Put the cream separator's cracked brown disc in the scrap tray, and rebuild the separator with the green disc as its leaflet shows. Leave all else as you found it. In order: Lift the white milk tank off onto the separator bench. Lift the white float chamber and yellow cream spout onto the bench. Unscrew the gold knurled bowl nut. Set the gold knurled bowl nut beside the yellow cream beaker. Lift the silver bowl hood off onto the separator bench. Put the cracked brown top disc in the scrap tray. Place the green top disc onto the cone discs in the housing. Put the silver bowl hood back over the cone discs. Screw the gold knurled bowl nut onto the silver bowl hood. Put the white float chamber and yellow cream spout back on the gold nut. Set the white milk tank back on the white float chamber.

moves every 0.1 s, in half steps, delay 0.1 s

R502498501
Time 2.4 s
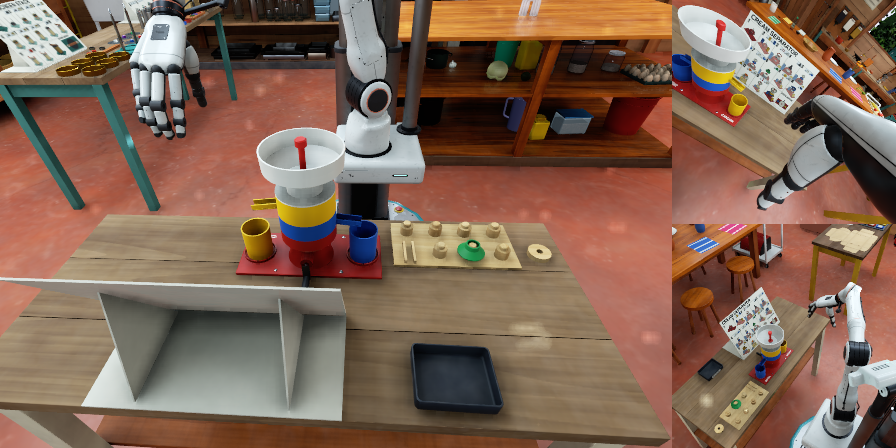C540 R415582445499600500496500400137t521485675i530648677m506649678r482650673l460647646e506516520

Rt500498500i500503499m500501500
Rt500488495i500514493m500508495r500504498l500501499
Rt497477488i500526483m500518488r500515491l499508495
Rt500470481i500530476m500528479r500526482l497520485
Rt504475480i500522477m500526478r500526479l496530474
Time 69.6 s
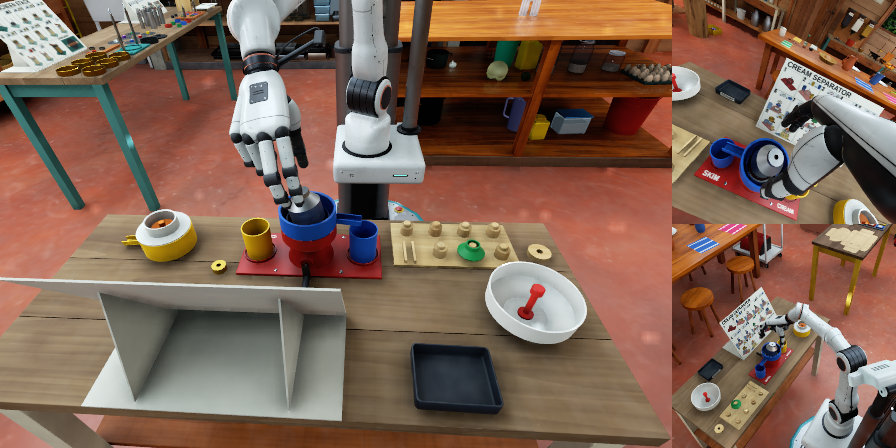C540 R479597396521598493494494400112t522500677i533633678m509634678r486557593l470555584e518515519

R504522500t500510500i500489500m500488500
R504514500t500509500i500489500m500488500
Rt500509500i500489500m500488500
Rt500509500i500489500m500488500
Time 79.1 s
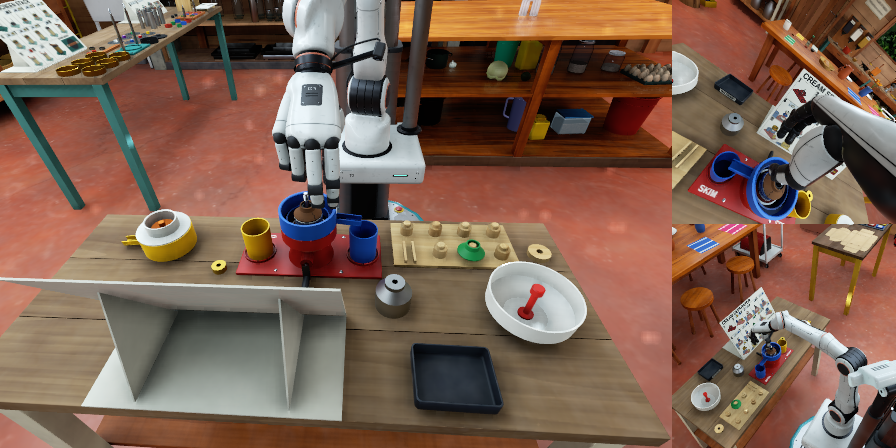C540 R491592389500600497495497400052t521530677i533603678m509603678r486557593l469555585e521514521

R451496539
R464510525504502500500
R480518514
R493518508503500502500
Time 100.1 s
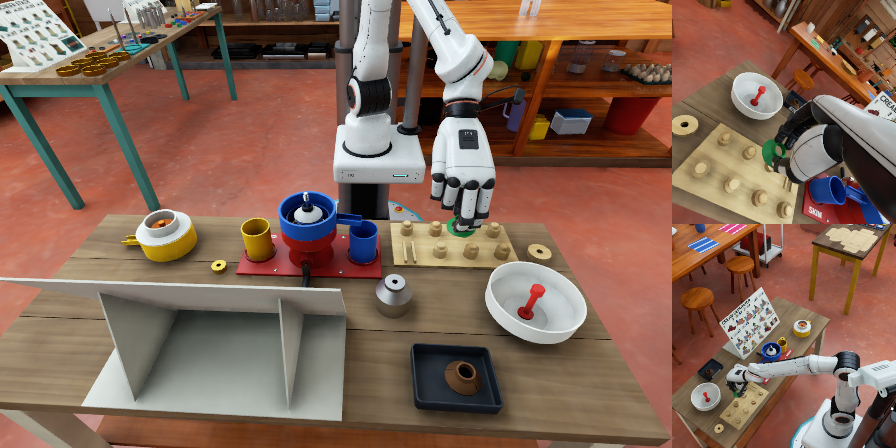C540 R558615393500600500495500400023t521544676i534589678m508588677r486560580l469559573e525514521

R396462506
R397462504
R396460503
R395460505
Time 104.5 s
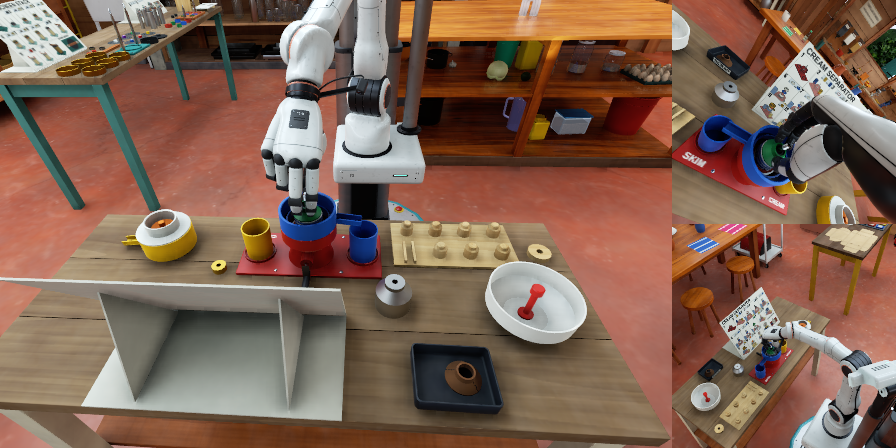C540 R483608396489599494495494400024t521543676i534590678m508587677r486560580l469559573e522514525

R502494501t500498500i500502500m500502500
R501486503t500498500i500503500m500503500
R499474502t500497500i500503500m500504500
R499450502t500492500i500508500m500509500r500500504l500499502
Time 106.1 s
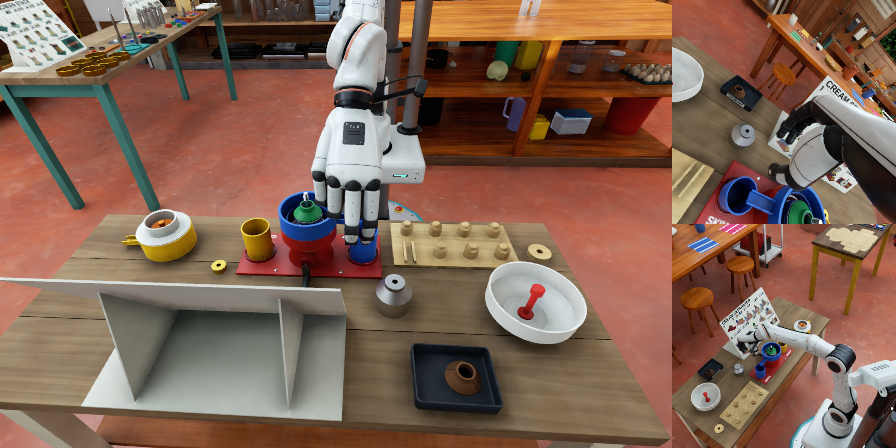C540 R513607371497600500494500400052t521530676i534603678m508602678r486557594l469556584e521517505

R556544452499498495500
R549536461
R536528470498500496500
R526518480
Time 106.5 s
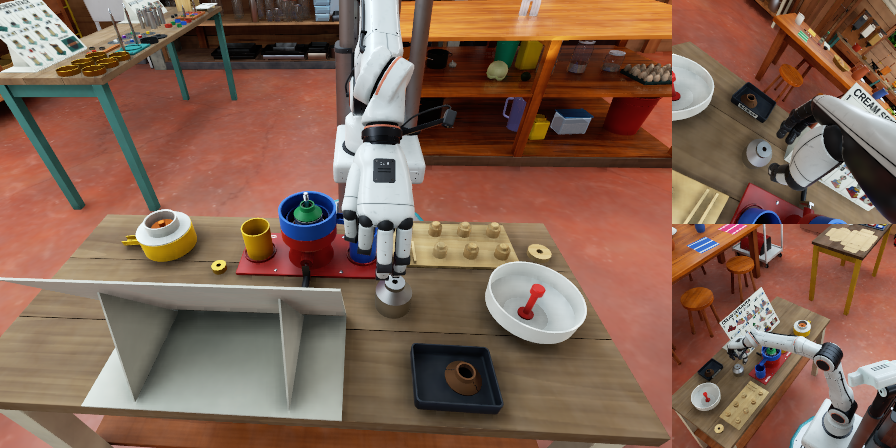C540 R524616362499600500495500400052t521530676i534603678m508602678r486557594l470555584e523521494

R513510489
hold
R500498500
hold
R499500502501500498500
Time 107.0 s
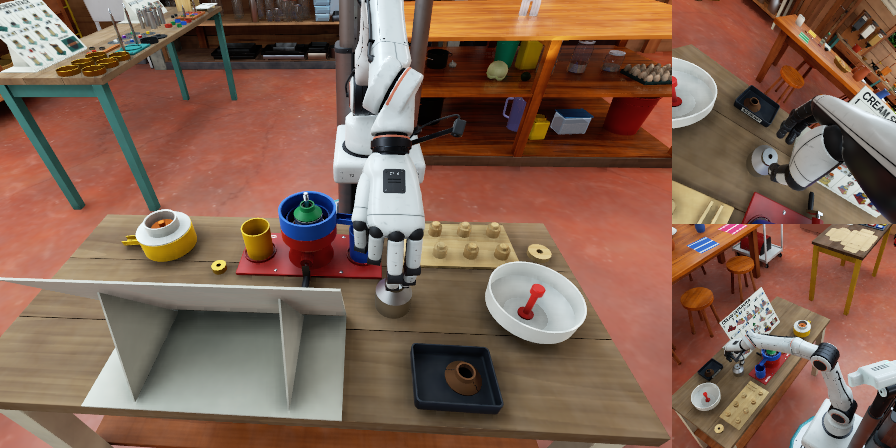C540 R526617360499600500495500400052t521530676i534603678m508602678r486557594l470555584e523521493

hold
R499498502
hold
hold
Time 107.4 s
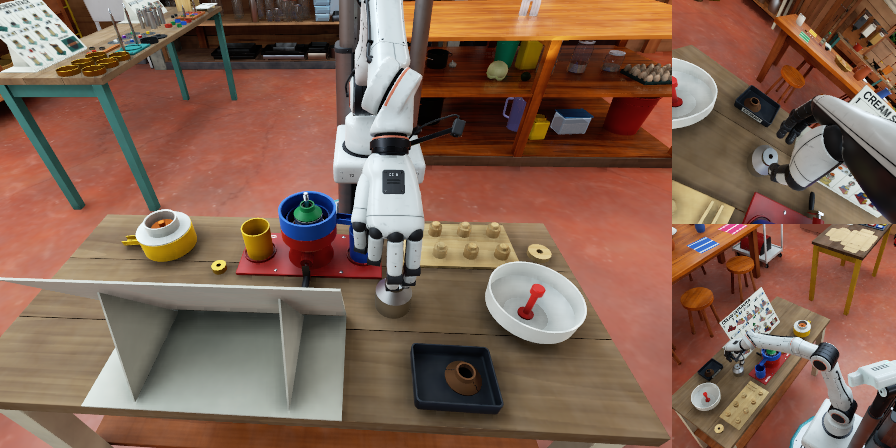C540 R526617360500600500495500400052t521530676i534603678m508602678r486557594l470555584e523521492

R499504502497500501500
R498512503495500501500
R500526504493500500500
R500538504493500500500
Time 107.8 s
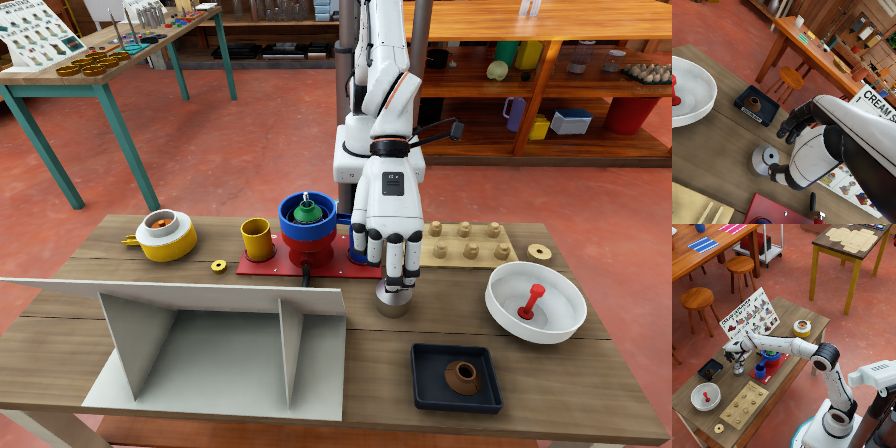C540 R526621360500600497495497400052t521530676i534603678m508602678r486557594l470555584e523521493

R498538503
R499532502
R499522502498500499500
R499512502
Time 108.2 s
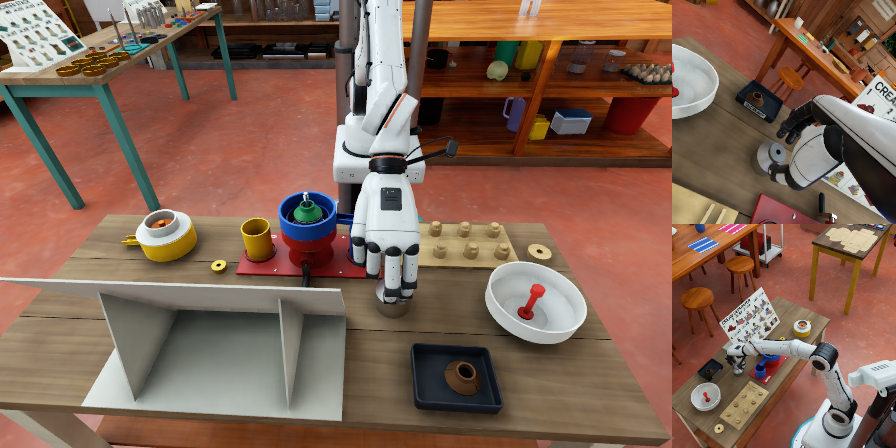C540 R526628360500600495495495400052t521530676i534603678m508602678r486557594l470555584e523522491

R499502502
hold
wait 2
Rt500504500i500494500m501495500
hold
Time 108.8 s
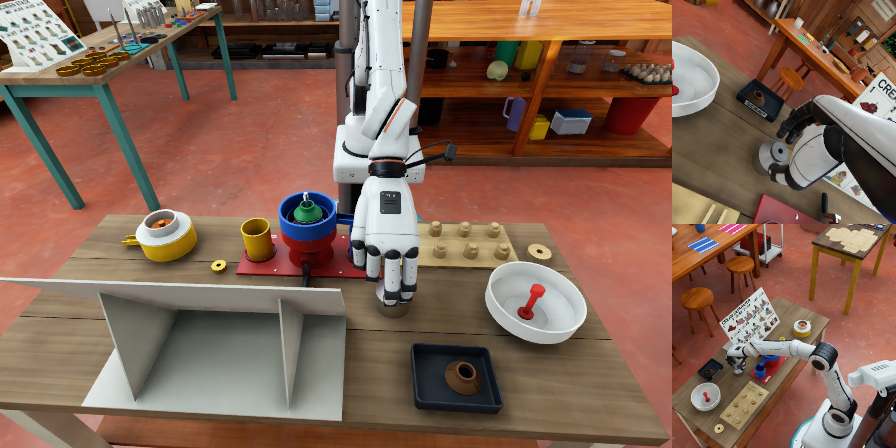C540 R526629360500600495495495400052t521530676i534603678m508602678r486557594l470555584e523522491

Rt500504500i500494500m500495500
Rt500503500i500494500m500495500
Rt500503500i500494500m500495500
Rt500503500i500494500m500495500
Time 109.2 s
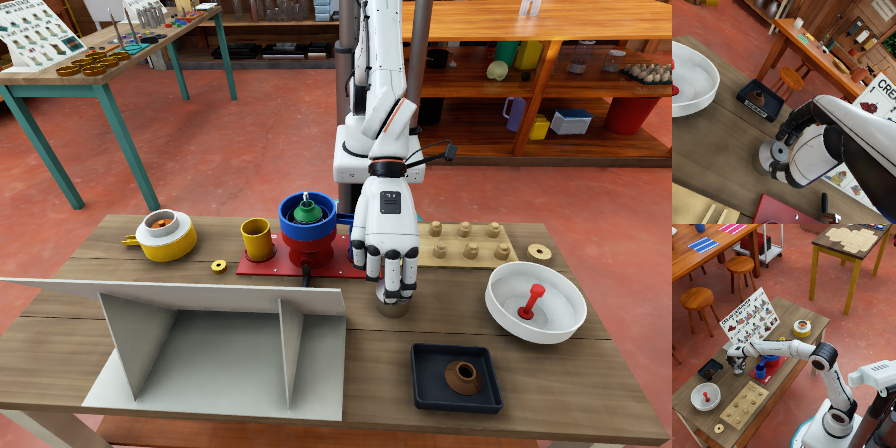C540 R526629360500600495495495400039t522535676i534594678m509595678r486557594l470555584e523522491

Rt500504500i500494500m500495500
Ri500498499m500495500
Rt499499500m500495500
Rt500501500i499497499m500499500
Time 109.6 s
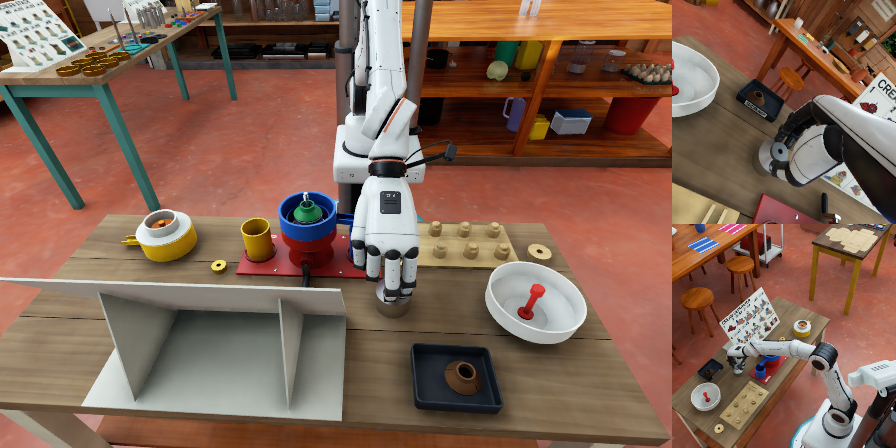C540 R526629360500600495495495400032t522537677i534590679m509590678r486557594l470555584e523522491

Rt500508498i499494499m500498498r500500498l500500499
Rt501514497i499493499m500496498r500500496l501500496
Rt501515497i499493499m500495498r500500496
Ri499493498r500500496l501501496
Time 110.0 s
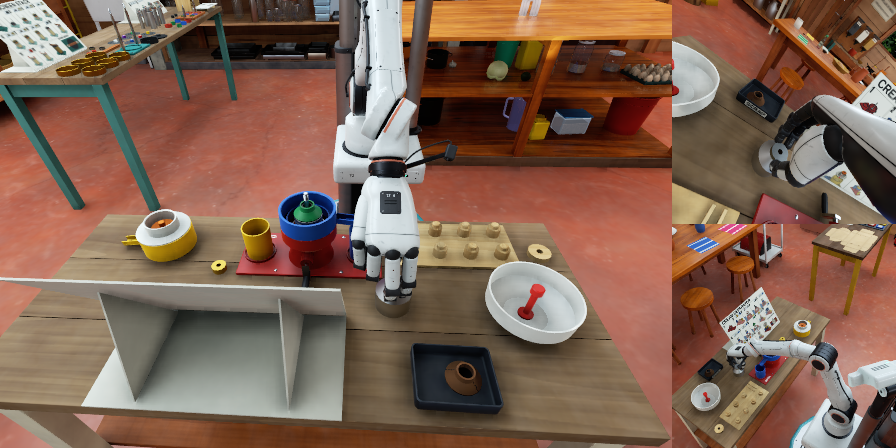C540 R526629360500600495495495400031t521537676i534589678m509589678r486557591l470556582e523522491

Rr500500496l501501496
Ri499492498m499494498r500500496
Rr500501496l500501497
Rt502514497r499501496l500501497
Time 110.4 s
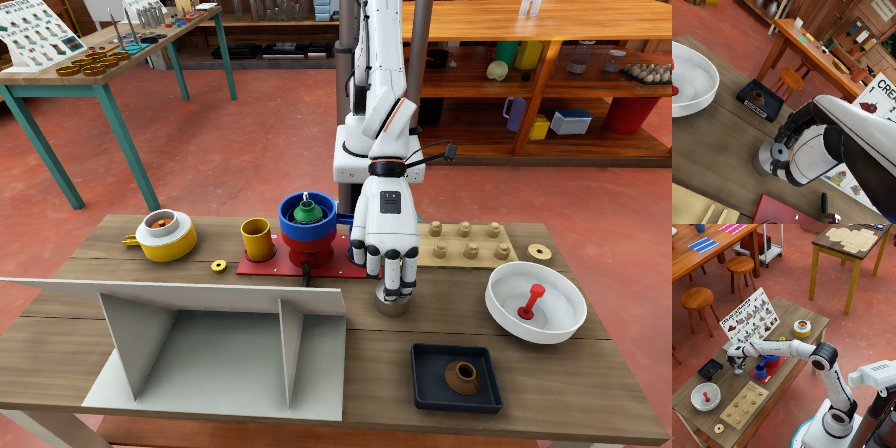C540 R526629360500600495495495400030t521537676i534588678m509589678r486557586l470557577e523522491

Rt502515497r499501496l500501497
Rr499501496l500501497
R499496502
R499490502r500502498l500501498
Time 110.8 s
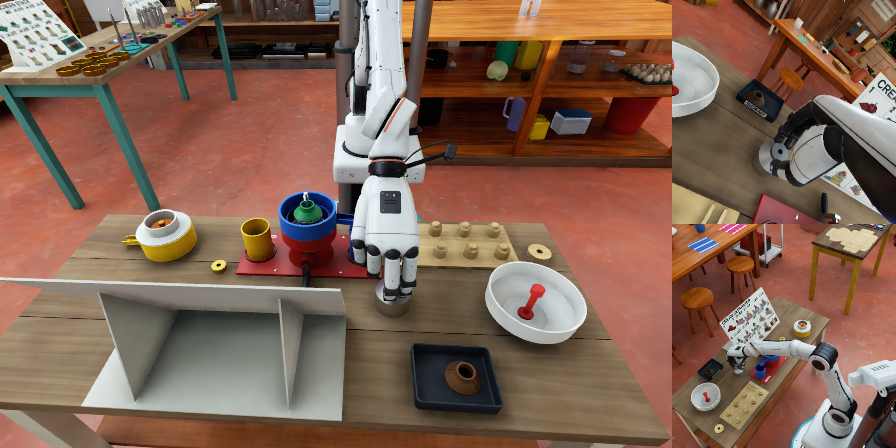C540 R526629360500600495495495400030t521538677i534588679m508589678r486558581l469558574e523522491

R499478502
R499466502
R495452504i498491497r499502499
R489440510
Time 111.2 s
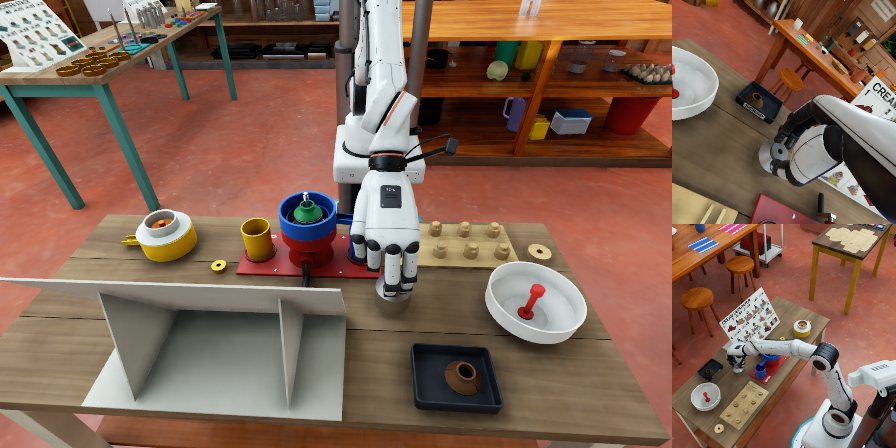C540 R526624360500600495495495400030t521538677i535589679m508589678r486560580l469559572e523521494

R476428521
R458426536
R445424546
R441424549
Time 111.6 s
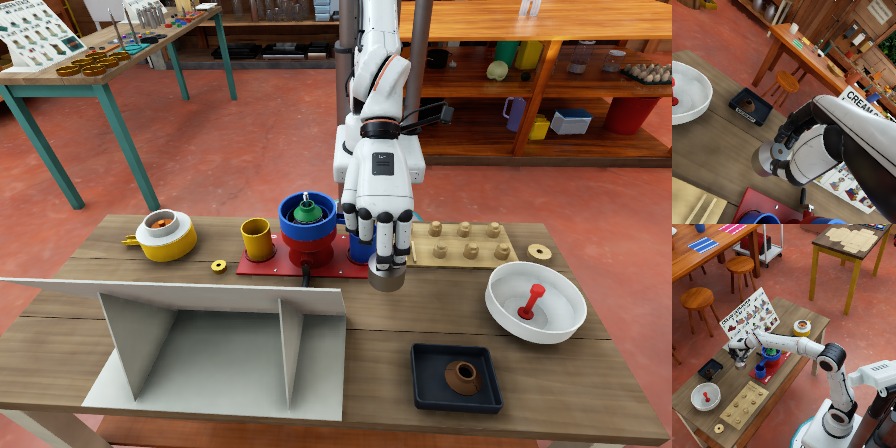C540 R519609366500600494495494400030t521538677i534589678m508589678r485561580l469559572e522517504

R441424549
R441424549
R437422551
R437422551
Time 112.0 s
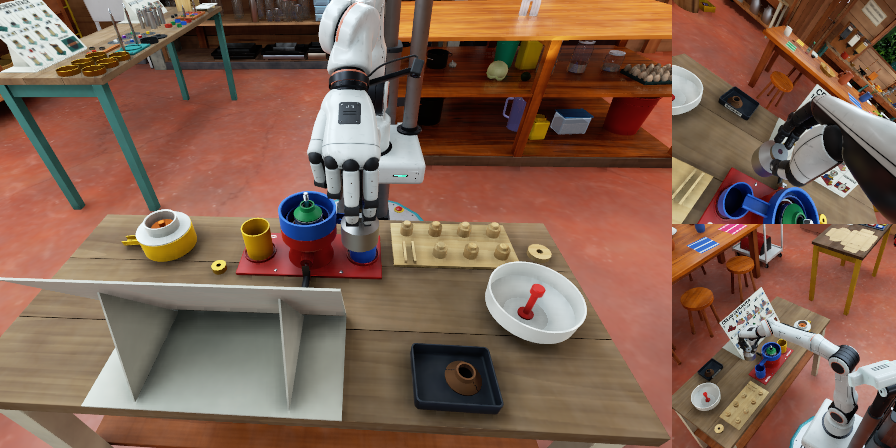C540 R506592376500600494495494400030t521538677i534589678m508589678r485561580l469559572e521515516

R437432551
R436448553
R435462550
R443474545
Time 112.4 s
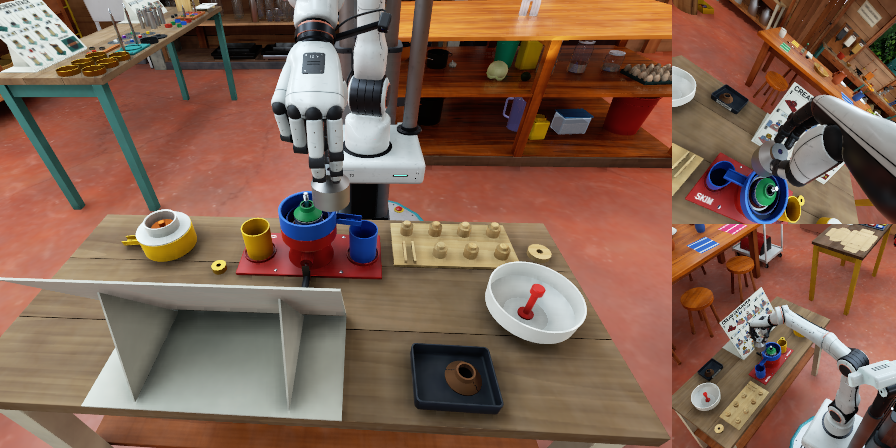C540 R492579387500600494495494400029t521538677i534589678m508588678r485561580l469559572e522514524

R455492536
R469508526
R479518516
R490516508
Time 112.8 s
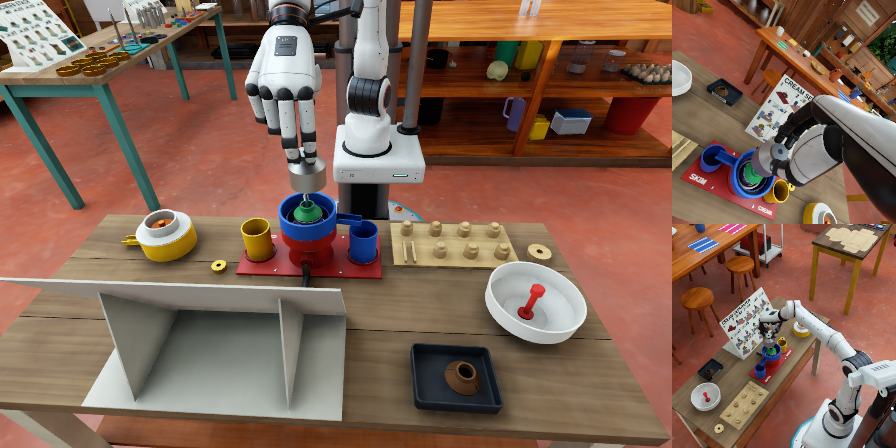C540 R483579394500600494495494400029t521538677i534589678m508588678r485561580l469559572e523514526

R498510503
hold
hold
hold
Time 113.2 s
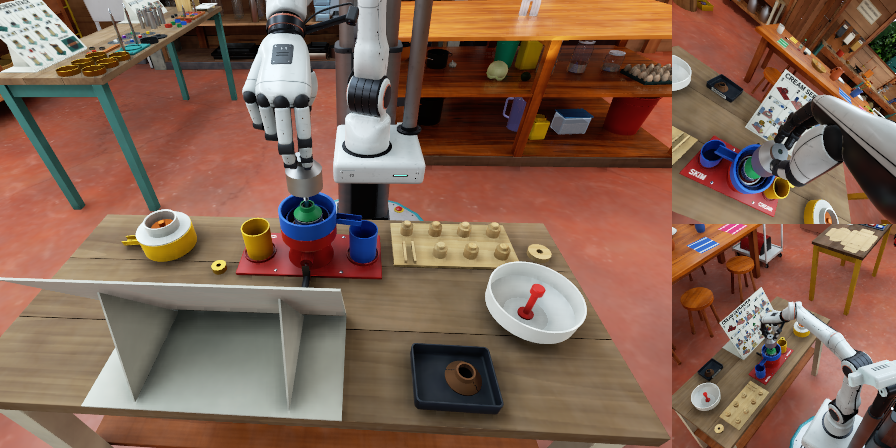C540 R483581395500600495495495400029t521538677i534589678m508589678r485561580l469559572e523514526

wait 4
R502504501
R502512501
R499526502
R499536502
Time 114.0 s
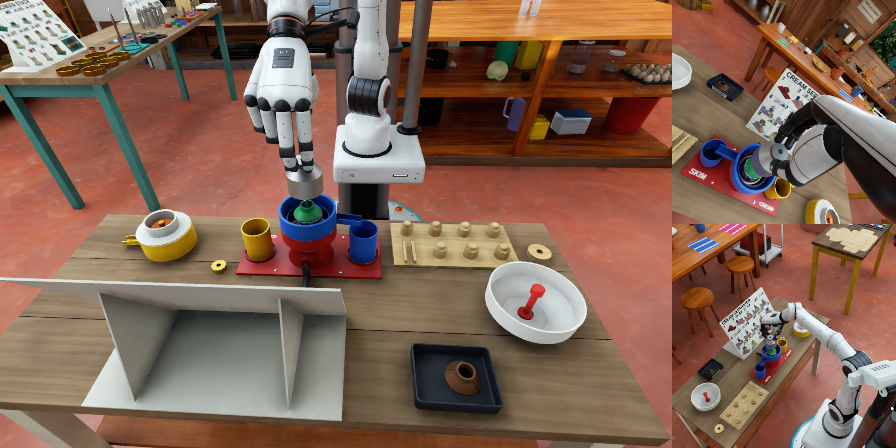C540 R483584395499600495495495400029t521538677i534589678m508589678r485561580l469559572e523514526

R500548500
R500554500
R501550503
R501538503
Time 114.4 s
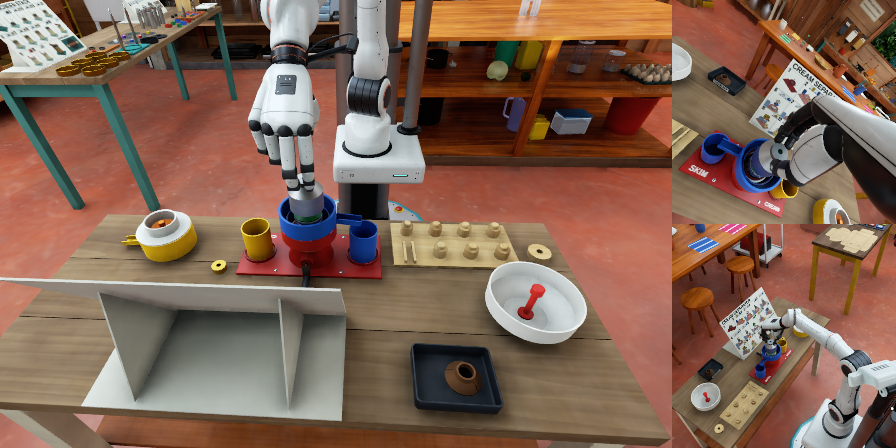C540 R483595395500600495495495400029t521538677i534589678m508589678r485561580l469559572e522514524

R499524502
R500514500
hold
R501500503
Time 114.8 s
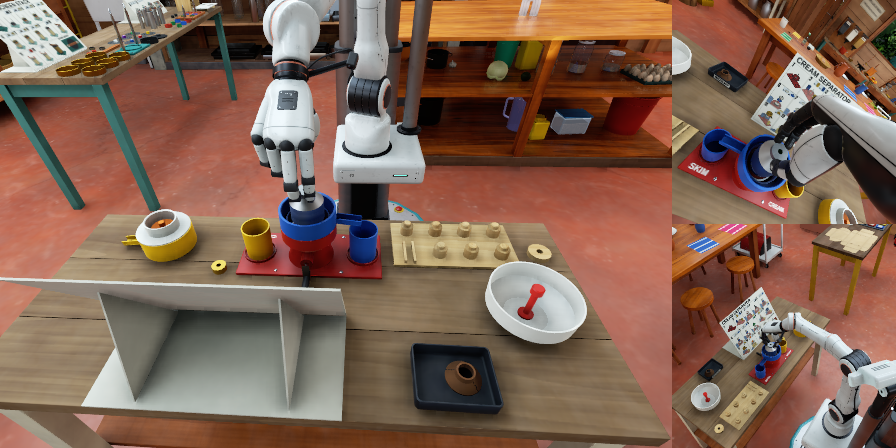C540 R483599395500600495495495400029t521538677i534589678m508589678r485561580l469559572e522514523

hold
hold
Rt503515496
R500500500
R500502500
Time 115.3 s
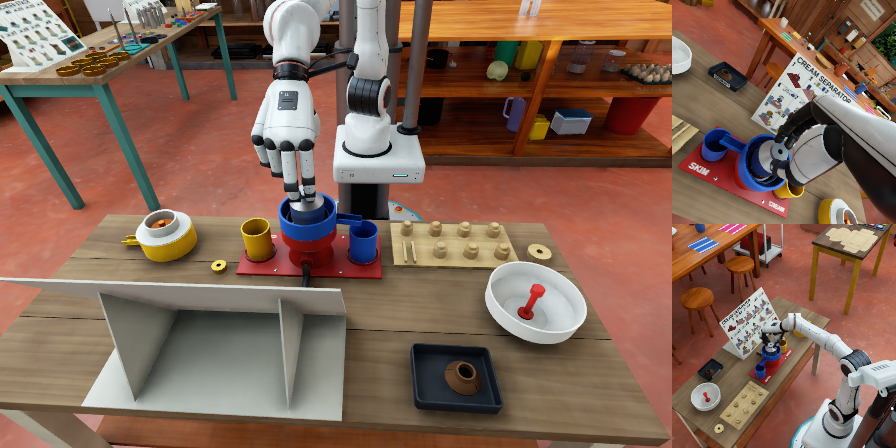C540 R483599395499600495495495400029t522538676i534589678m508589678r485561580l469559572e522514524

R499504502
R499504502
R499506502
R502508501
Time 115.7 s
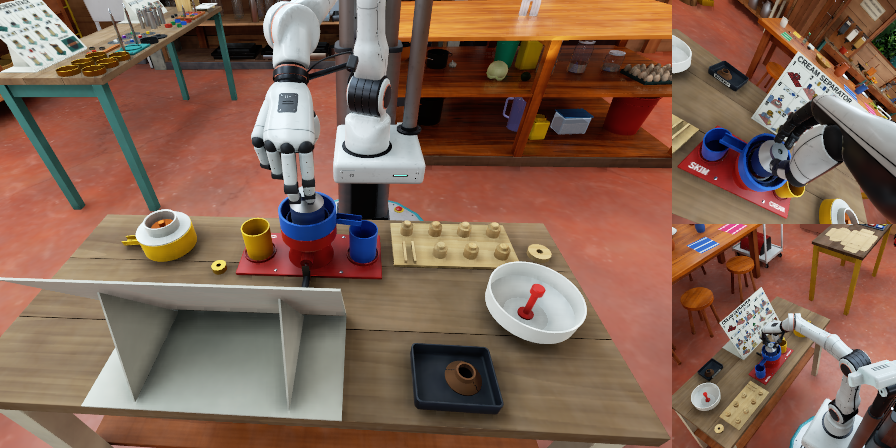C540 R483600395499600495495495400029t522538676i534589678m508589678r485561580l469559572e522514523

R502508501
R499508502
R499508502
R500508500
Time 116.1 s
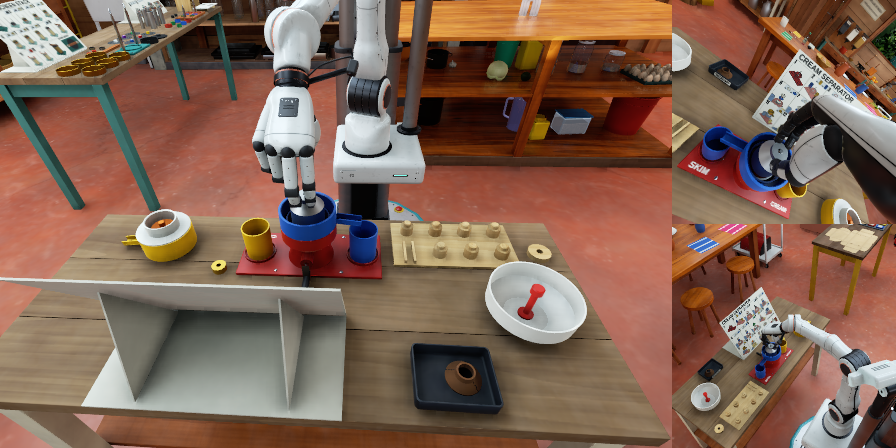C540 R483603395499600495495495400029t522538676i534589678m508589678r485561580l469559572e521514523

R502508501
R501508503
R499508502t501515496
R500508500
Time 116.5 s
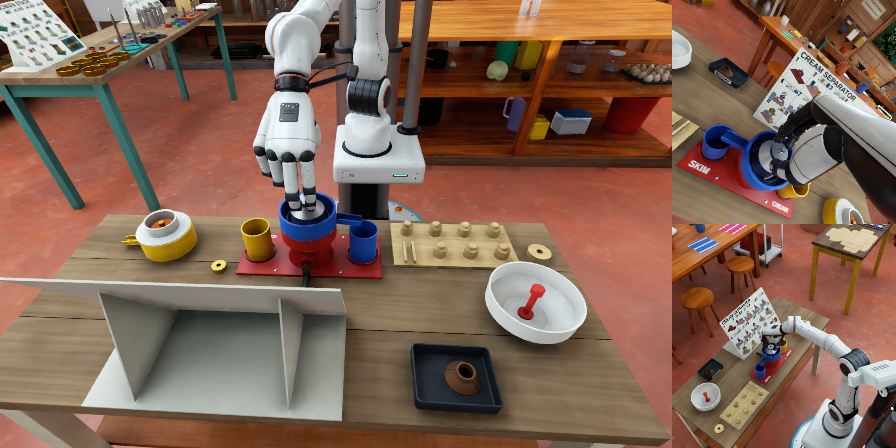C540 R483605395499600495495495400029t522538676i534589678m508589678r485561580l469559572e521514522

hold
R501502503
R499498502
hold
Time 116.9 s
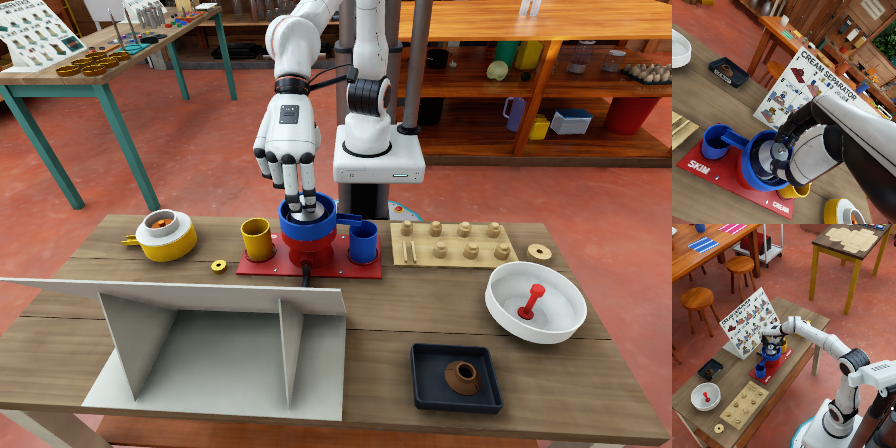C540 R483605395499600495495495400030t521538676i534589678m508588677r485561580l469559572e521514522

hold
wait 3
Rt501508498i499495499m500497499
R502498501t500501500i500499500m500499500
R502496501t500499500i500501500m500501500
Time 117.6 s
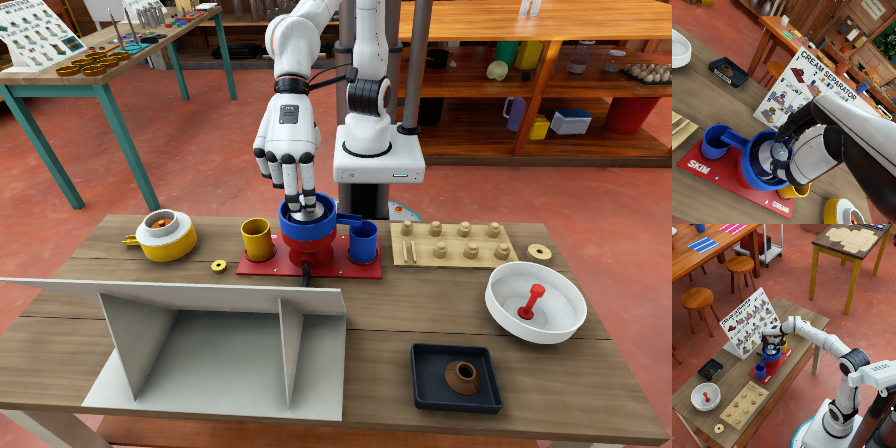C540 R483605395499600495495495400030t521537676i534589679m508589678r485561580l469559572e521514522

R501494503t500499500i500502500m500502500
R499486502t500499500i500502500m500503500
R499478502503500499500t500498500i500503500m500503500
R500468500505500499500t500493500i500511500m500510500r500499502l500499502
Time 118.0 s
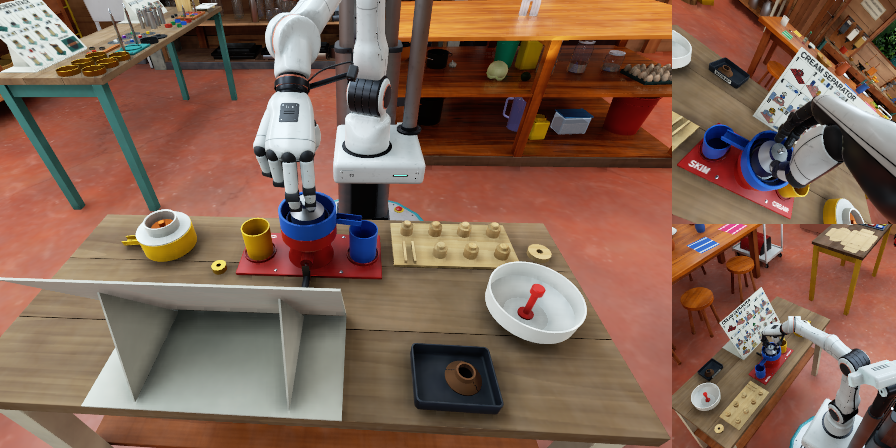C540 R483603395499600495495495400034t521536676i534591679m508591678r485561580l469559572e521514523

R501460498507500500500t500492500i500512499m500511500r500500505l501497508
R500466500t500496500r500498505l500499506
R500480500504500500500i499503500r500497509l501499504
R500492500r500498507l501498504
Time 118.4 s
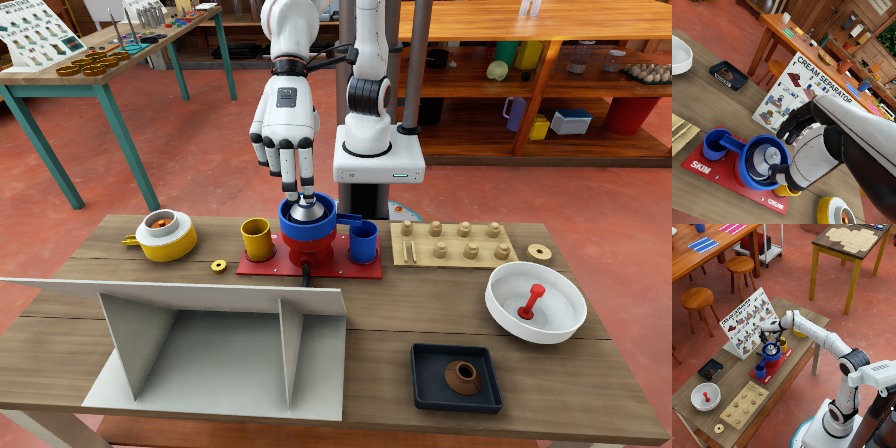C540 R483597395500600499495499400053t521529676i534603678m508602678r485559585l469557578e521514522

Rr500501505l502498504
R499498502r500500503l501499504
hold
Rl500500502
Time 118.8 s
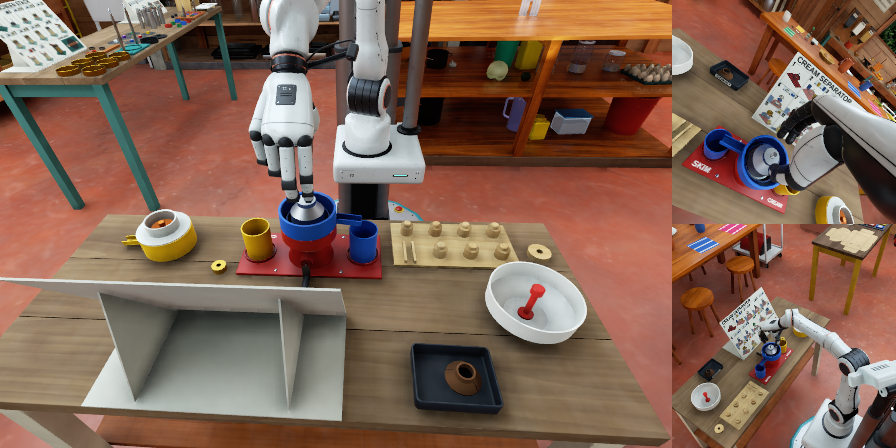C540 R483596395500600500495500400052t521529676i533603678m508603678r486558593l470555583e521514522

Rt500496501i499507501m500495497
Rt500482503i496522503m499476482
Rt500467501i494531501m499462456r500500501
Rt501464498i493535497m500467444
Rt501473496i492524495m501484454
